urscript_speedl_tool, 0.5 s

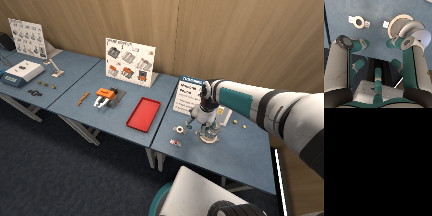R 184 571 318, 1 100 0, 52 0 -86, 68, tips 0 -42 146, 40 -13 146, 24 34 147, -25 34 147, -40 -13 146. Base. Camera 750, 0 80 60, 100 0 0

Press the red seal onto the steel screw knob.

speedl(in_tool([-0.143, -0.048, 0.184, -0.01, 0.00, -0.06]), a=5)
rq_move(145)
set_thumb([0.000, 0.000, 0.000])
set_index([0.000, 0.000, 0.000])
set_middle([0.000, 0.000, 0.000])
set_ring([0.000, 0.000, 0.000])
set_little([0.000, 0.000, 0.000])
set_base([0.000, 0.000, 0.000])
